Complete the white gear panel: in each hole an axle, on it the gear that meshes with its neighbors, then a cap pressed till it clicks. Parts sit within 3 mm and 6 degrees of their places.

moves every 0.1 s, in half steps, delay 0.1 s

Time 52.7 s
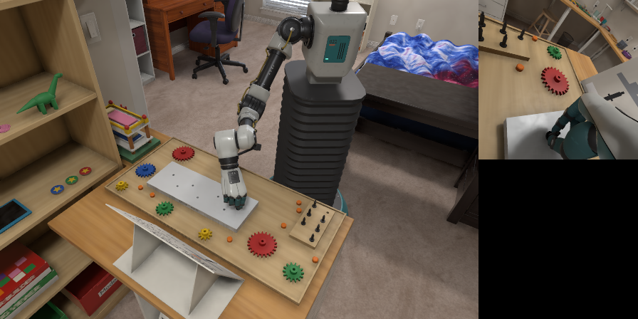C541 R501711435498600501529501404000t516538624i517556626m506545563r490542556l478542551e515676533

hold
Rt501505498i501494498
Rt500501500i500499500
R502494502t500498500i500502500
R502490500t500496500i500504500
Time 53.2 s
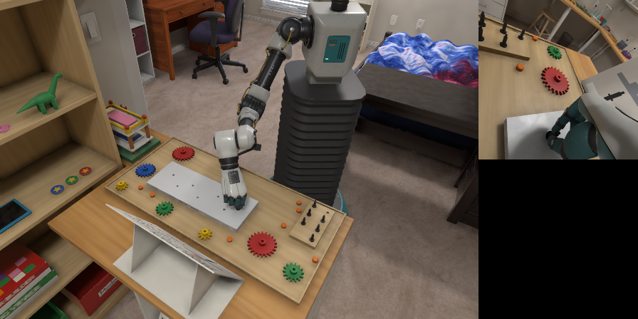C541 R501711435498600501529501404000t516537624i517556626m506545563r490542556l478542551e515676533

R502476500t500492499i499508499m500500502r500499502l500499501
R506462499t500492500m500497504r501497503l501497503
R530456490t499495500m500499507r500499506l500499504
R558460476m500500504r500499504l501499503
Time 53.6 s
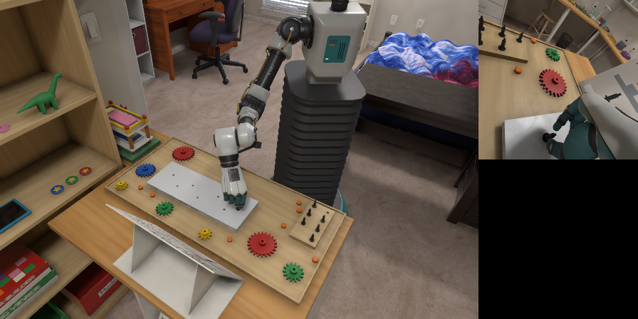C541 R501707435498600501529501404008t516531624i516563625m506544565r490541558l478541552e514675532

R586472461500500498500i499500500m500500503r500499503l500501504
R599482453m500500502r500500502l501499504
R605490452r500500502l501499504
R605492452m500500502r500500502
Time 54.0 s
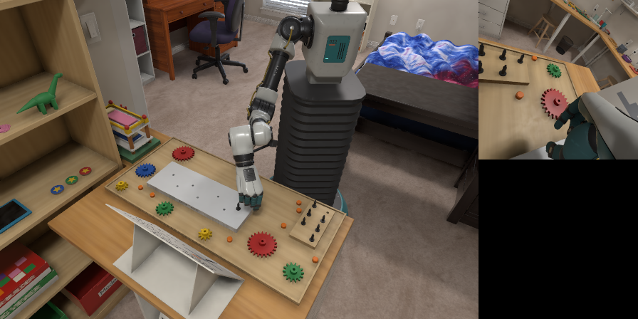C541 R518702426499600501529501404011t515529624i515565625m507543570r490540563l479539558e531674521

R605496452498500500500m500500502r500500502l500500501
R604496450m500500502
R604498452m500500502r500501501
R604496452m500500502r500501501
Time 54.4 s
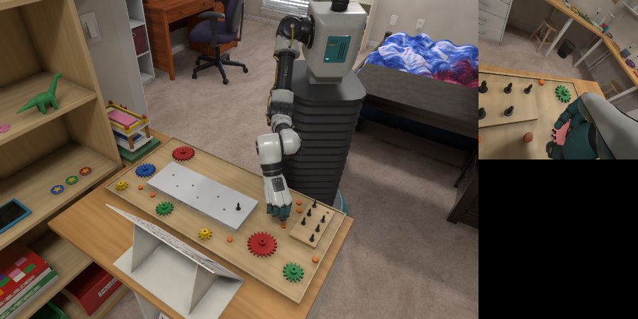C541 R539702415499600500529501404010t515529624i515565625m507543572r490540565l479539559e547669512

R594500458
R582502463498500500500m499501501
R556510475
R534514486
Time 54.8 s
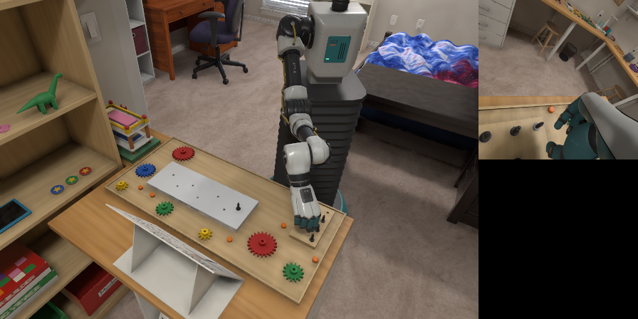C541 R557703406500600500529500404010t515529624i515565625m506543574r490540566l479539559e558661506

R515512496
Rm500500501
hold
hold
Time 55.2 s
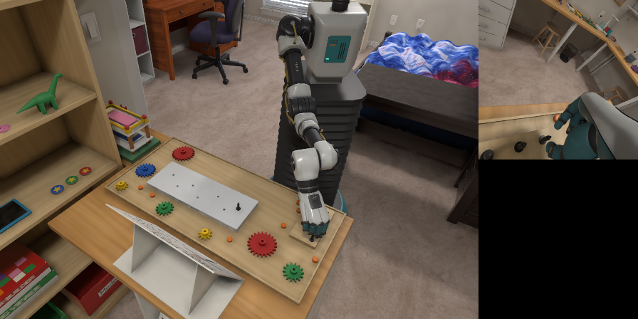C541 R560705404500600500529500404011t515529624i515565625m506543574r490540566l479539559e559661506

hold
R502516502t500505500i500496500
R502534502
R501536504t500505500i500496500
R500522502t500504500i501496500
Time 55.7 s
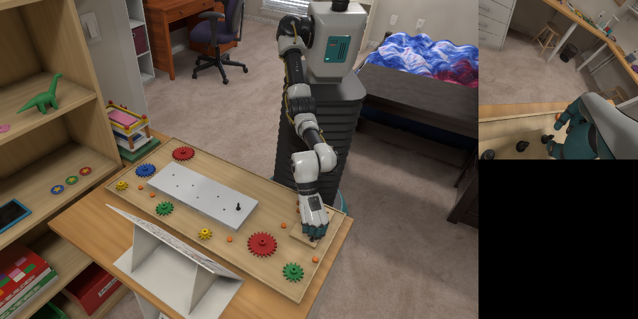C541 R560709404500600500529500404006t515532624i515563625m506543574r490540566l479539559e559661506

R502510502t500504500i501496500
R502502502t500504500i501496500
R502496502t500504500i500496500
R502492502t500505500i500496500
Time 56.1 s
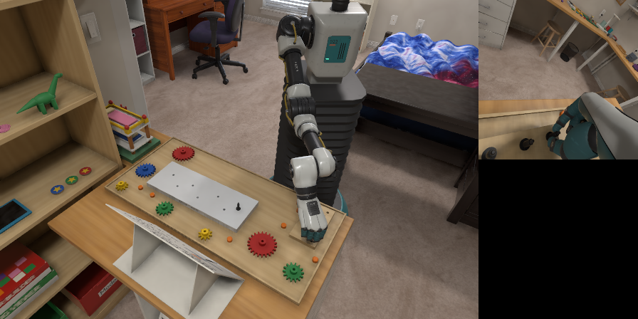C541 R560712404500600500529500404000t515536624i516558625m506543574r490540566l479539559e559661506

R502476502t500502499i500498499
R497460504t501506498i501494498m500500498r500500499l500500499
R476450513t501510496i502490496m500500497r500500497l501500497
R448448523t501511496i502489496
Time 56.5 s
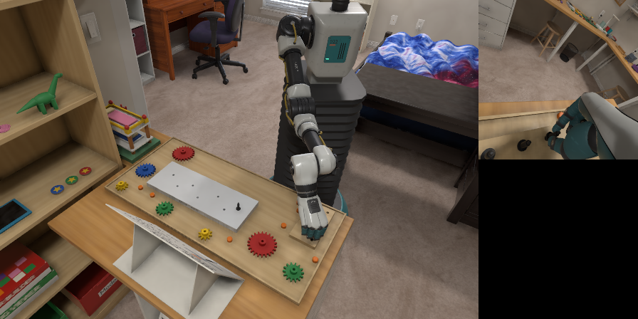C541 R559707404500600500529500404000t515538624i516557625m506543574r490540565l478539559e558662507

R421458534t501511496m500500497r500500497
R404470541498498500500i501489496m500500497r500500497l501500498
R397486544m500500497l501500498
R395492544498498498500m500500497r500500497l500500498
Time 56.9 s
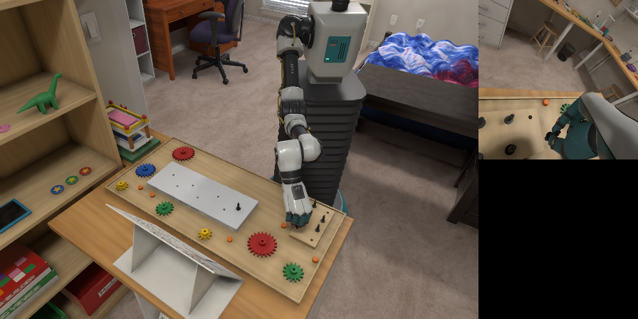C541 R545701410499600499529499404000t515539624i516556625m506544570r490540562l479539556e550667510

R395494544498498498500m500500497r500500497l500500498
R395496544498496500500
R395496544m500500497r500501497l500501498
R395498544500498500500
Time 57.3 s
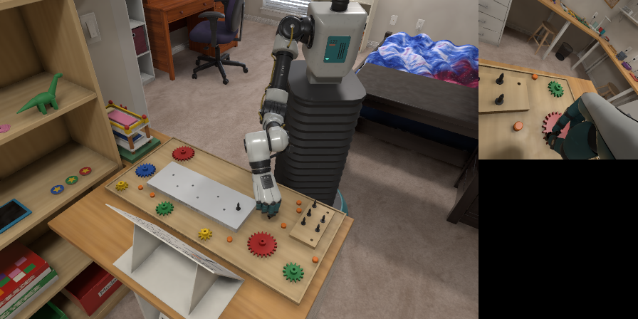C541 R524700419500600497531497405000t515538624i516556625m506544567r490540559l479539554e533672518

R397498544498498498500m500500497
R397498542
R406500540498498500500m500501498r499501499l500501499
R421502534
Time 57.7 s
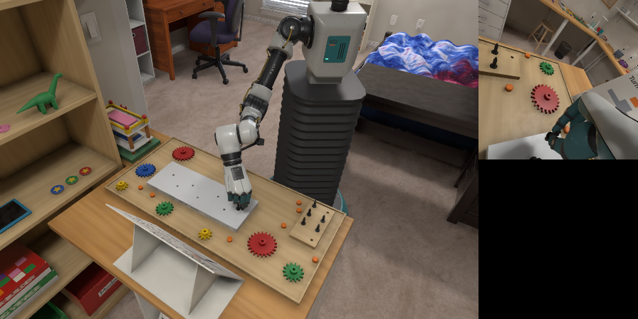C541 R502701428501600496532496405000t515538624i516556625m506544564r490541557l479540552e514671527

R446510525
R468516516r500502499l500501499
R489512509
R497502504
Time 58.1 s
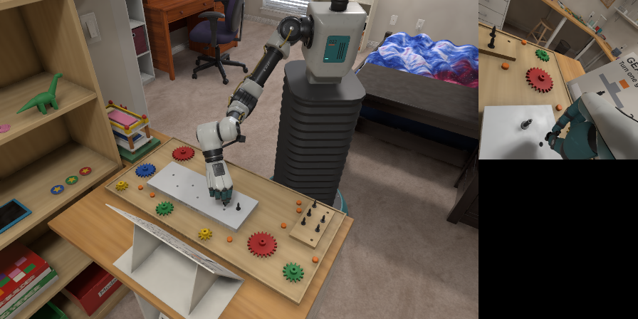C541 R490703434501600496533496406000t515538624i516556625m506545563r490542556l478541551e506669532

hold
hold
R502506502
R501514504498500498500
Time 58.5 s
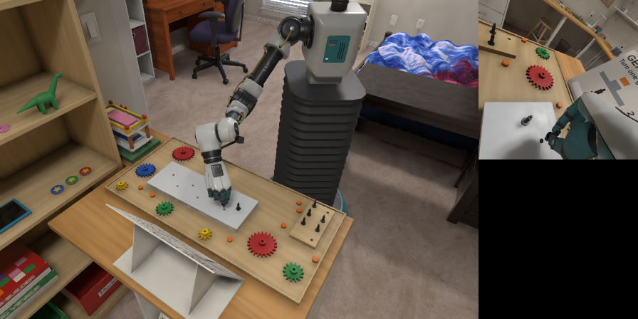C541 R489704434501600496533496406000t515538624i516556625m506545563r490543556l478542550e505669532

R503518505
R501512504
R504508503
R502506502
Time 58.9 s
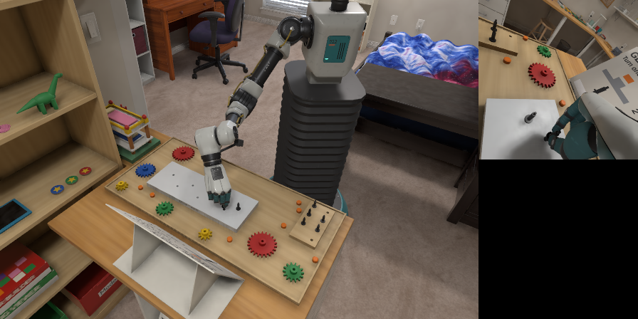C541 R489708434502600495533495406000t515538624i516556625m506545563r490543556l478542550e506670533

hold
R502498502
hold
hold
R502502502
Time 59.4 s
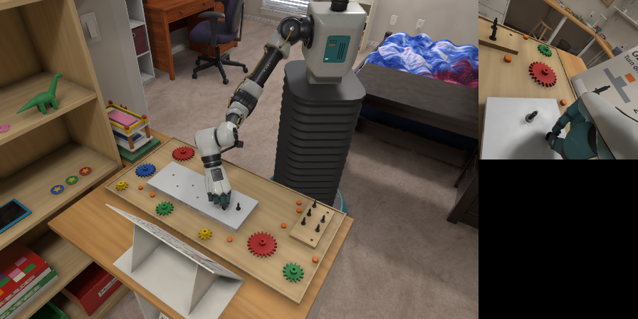C541 R489709434502600495533495406000t515538624i516556625m506545563r490543556l478542550e506670533

R502506502
R502508502
R502506502
hold
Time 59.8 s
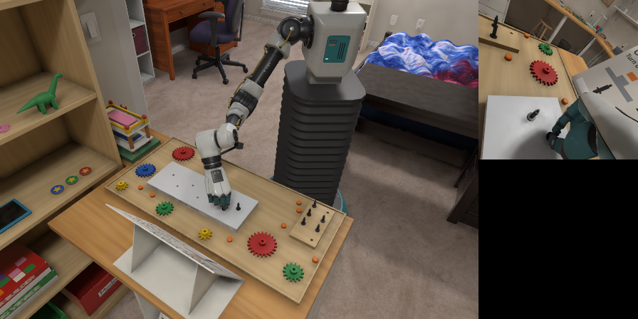C541 R489711434502600495533495406000t515538624i516556625m506545563r490543556l478542550e506670533

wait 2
Rt500505498i501494498
R502494500t500499500i500499500
Rt500498500i500502500
R502492500t500496500i499504500
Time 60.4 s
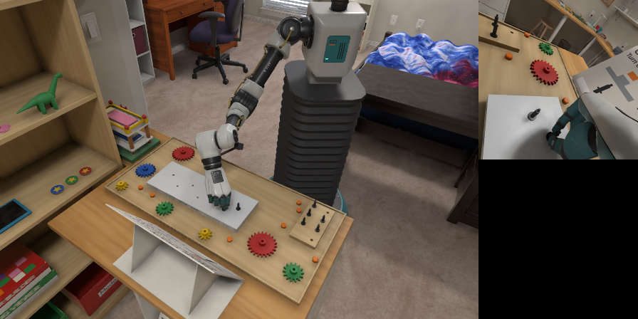C541 R489711434502600495533495406000t515537624i516557625m506545563r490543556l478542550e507670533

R502476502t500493500i499508500m500500502r500499502l500499501
R508460501t500493500m500501504r500496504l501498505
R533454494m500499504r500499505l500498504
R566460487i500501500m500499507r500499503l501498506
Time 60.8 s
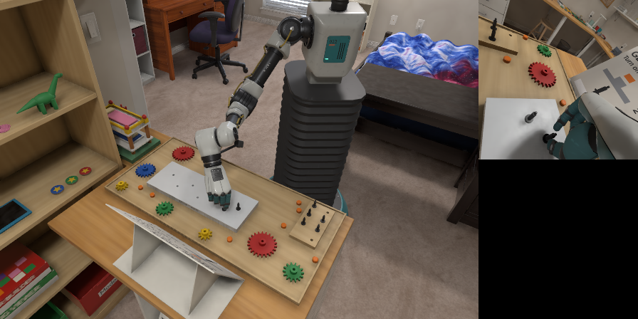C541 R490706434502600495532495406010t515530624i515564625m506545566r490541558l478540553e506670532

R594472478m500499506r500501505
R610482475502500502500m500501504l501500504
R617490474m500500502l500500502
R617494474504498501500m500500502r500500502l500500502
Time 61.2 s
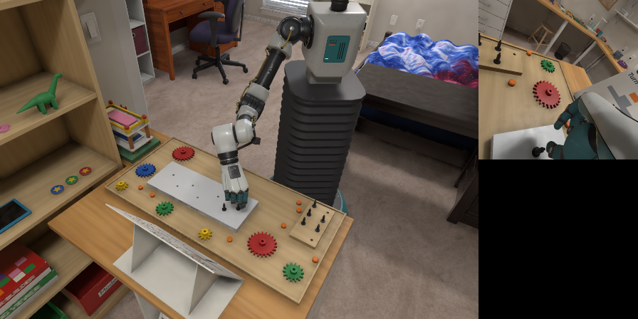C541 R509702429501600496533496406011t515529624i515565625m506544572r490541564l479539558e520674527

R616496476
R615494473502500502500r500499501
R616496476502500502500m500500501r500499501
R617496474502500502500
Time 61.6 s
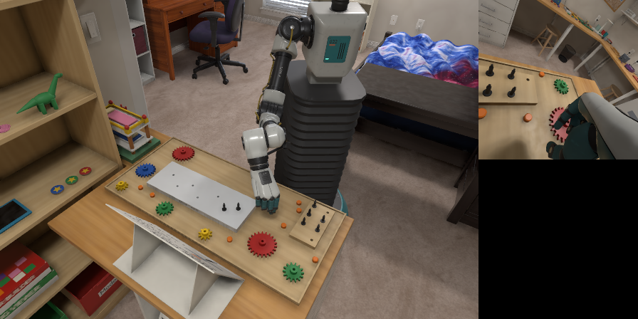C541 R529702423501600497533497406011t515529624i515565625m506544573r490541565l478539560e535676521

R614498475
R610498475502500502500
R604500478
R590504480
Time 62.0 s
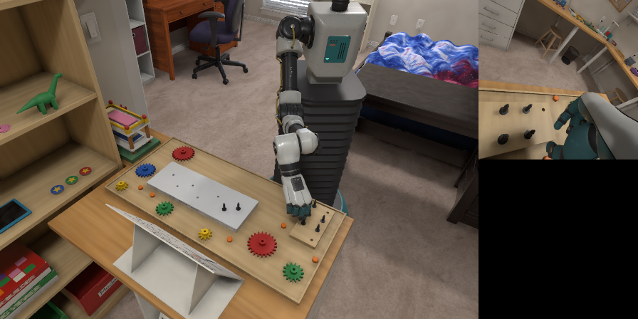C541 R554702417500600499533499406010t515529624i515565625m506544574r490540566l478539560e557672515

R562512488500500500500
R539516493
R516510498
hold
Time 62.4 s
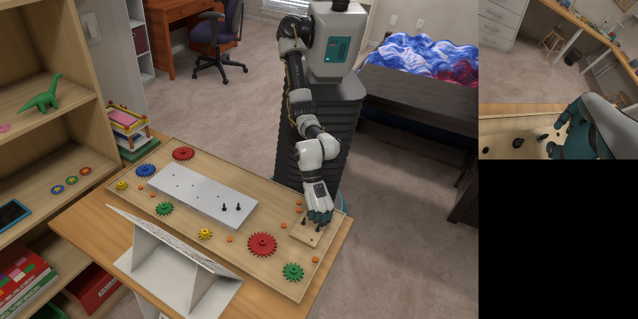C541 R565704414500600500533500406010t515529624i515565625m506544574r490540566l478539560e563670514

hold
R502516502t500504500i500495500
R502534502
R501538504t500504500i500495500
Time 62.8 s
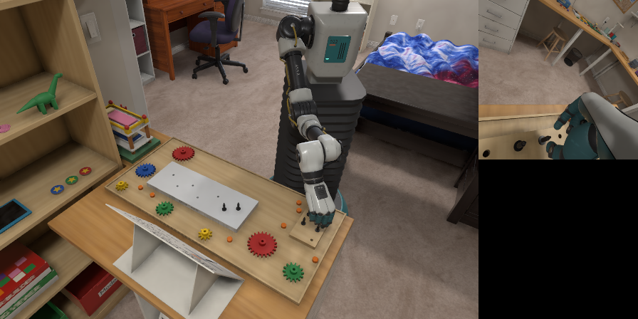C541 R566706414500600499533499406009t515529624i515564625m506544574r490540566l478539560e563670514

R500524502t500504500i501495500
R502510502i501495500
R502502502t500504500i501495500
Rt500504500i500495500
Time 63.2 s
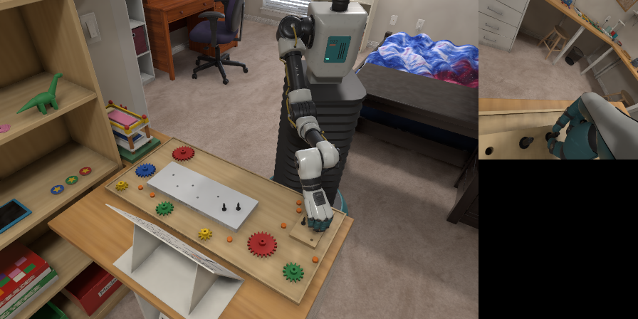C541 R566712414500600500533500406001t515534624i516557626m506544574r490540566l478539560e562671515

R502492502t500501500i500499500
R502478502t501503499i501495498l501500499
R499460504t501508497i502490496m500500497r500500497l501500497
R489440507t501511496i502488495
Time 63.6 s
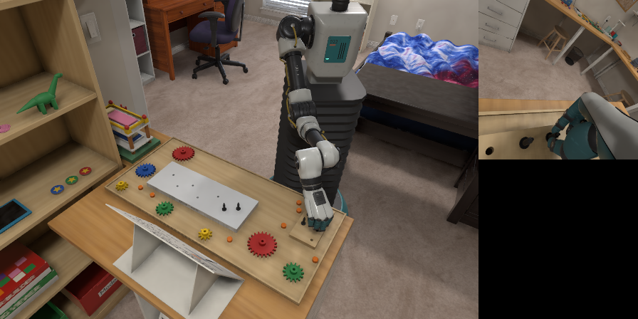C541 R566711414500600500533500406000t515535625i516555626m506544574r490540566l479539560e563671515

R472430514m500500497r500500497
R442436524t501511496m500500497r500500497l501500497
R418450535500498500500m500500497
R406468540m500500497r500500497
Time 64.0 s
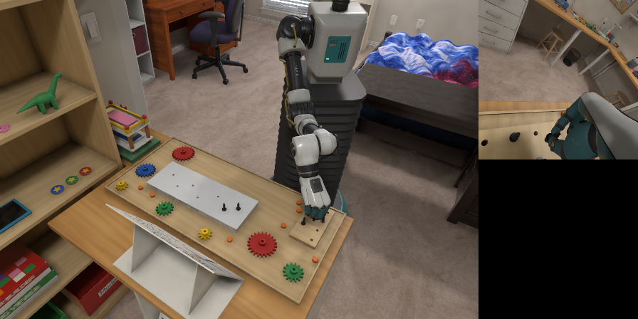C541 R558698417500600499533499406000t514537624i517553625m506544570r490540562l479539556e556672516

R399478543498498500500t503510497m500500497r500500497l500500498
R397490542
R397494544500498500500m500500497r500501497l500501498
R401496543500498498500
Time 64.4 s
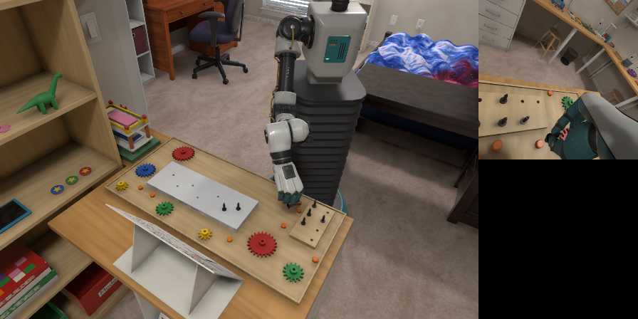C541 R540695425500600498534498406000t515537624i517553625m507544567r490540559l479539554e543676520

R399496543498498498500t502511497m500500497l500501499
R399496543498498500500
R397496542m500501498r499501499l500501499
R399498543500498500500
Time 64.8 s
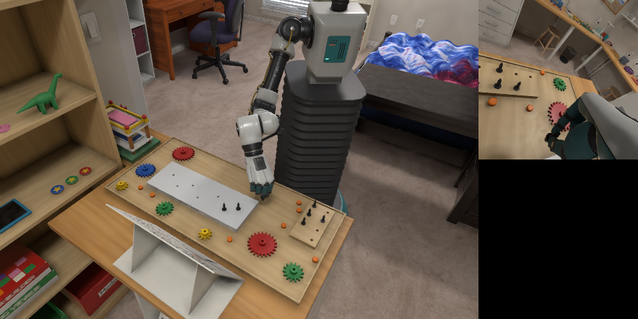C541 R516695435500600497536497407000t515536624i516554625m507544564r491541557l479540552e517676532

R399498545498498498500
R399502543r500502499l500501499
R404508541498498500500
R414518537
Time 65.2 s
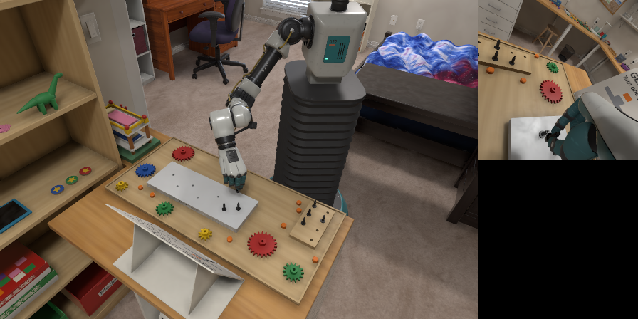C541 R498695443501600496537496407000t515536624i516554625m507545563r490542556l478541551e501671541

R431526531
R459532519
R483532510
R499522504
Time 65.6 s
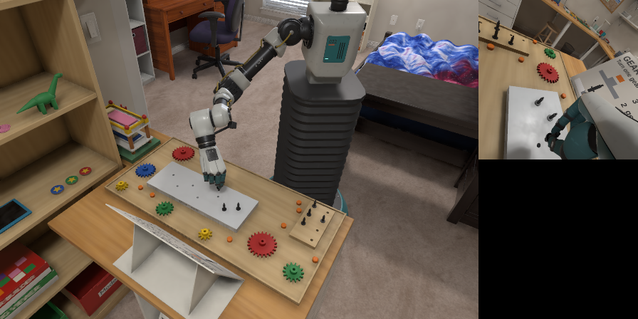C541 R484701449501600496537496407000t515536624i516554625m507545563r490543556l478542551e491665549

hold
hold
hold
R502504500502500500500
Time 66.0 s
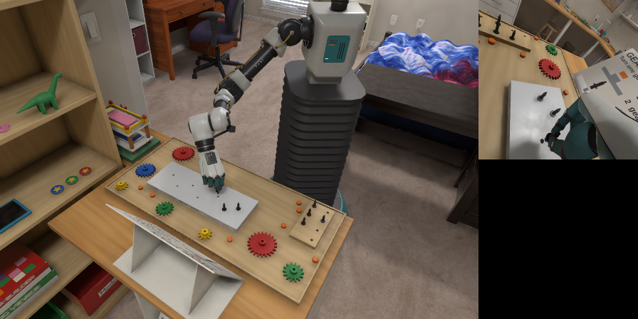C541 R483704449501600496537496407000t515536624i516554625m507545563r490543556l478542551e492666549

R502512500502500498500
R502514500502500498500
R502512502
R502508502
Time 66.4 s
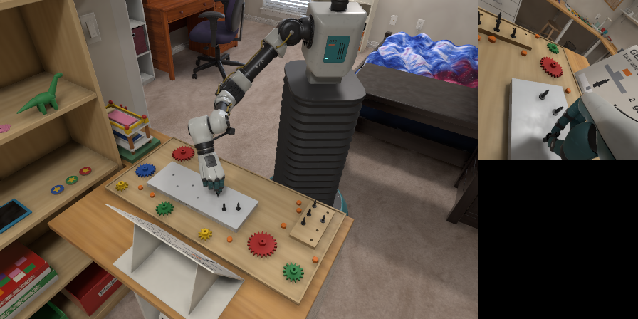C541 R483707449502600497537497407000t515536624i516554625m507545563r490543556l478542551e493667548

R502506502
R502502502
hold
hold
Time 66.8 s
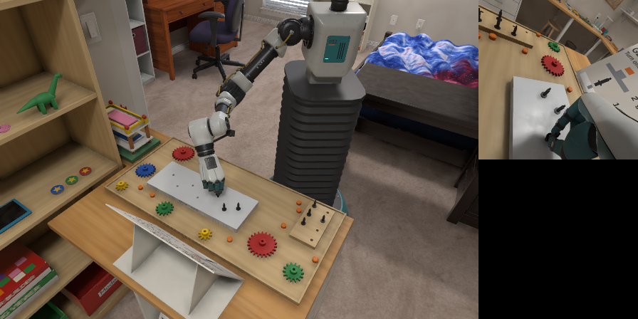C541 R483709449502600497537497407000t515536624i516554625m507545563r490543556l478542551e494668548

hold
R502502502t503512496i501491497
R502506502
R502508502
R502506502
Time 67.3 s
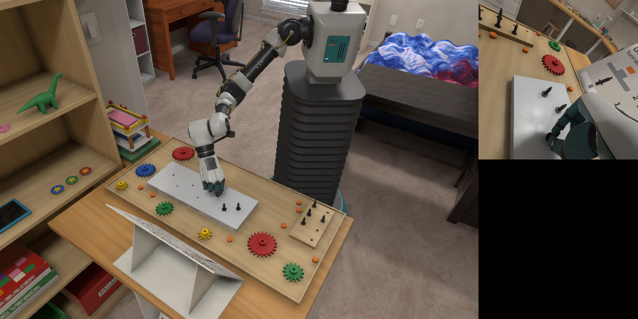C541 R483710449502600497537497407000t515537624i516555626m507545563r490543556l478542551e494668548

Ri502489496
hold
hold
Rt501505498i501494498
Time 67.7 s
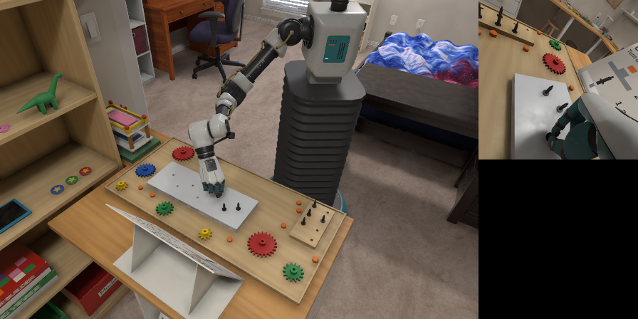C541 R483711449502600497537497407000t515537624i516555626m507545563r490543556l478542551e495669548

Rt500501500i499500500
R501494504t500498500i500502500
R501490504t500496500i499504500
R501476504t500492500i499509499m500500502r500499502l500499501
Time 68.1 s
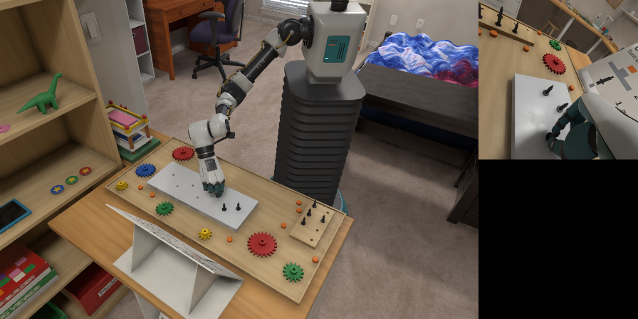C541 R483711449502600497537497407001t515535624i516556626m507545563r490543556l478542551e494668548

R506462501t500492500i499509499m500498506r500496503l501497503
R530456490t500497500i499506500m500499504r500499505l500499504
R562460478m500499507r500499504l500499503
R591472470r500502505l500500506
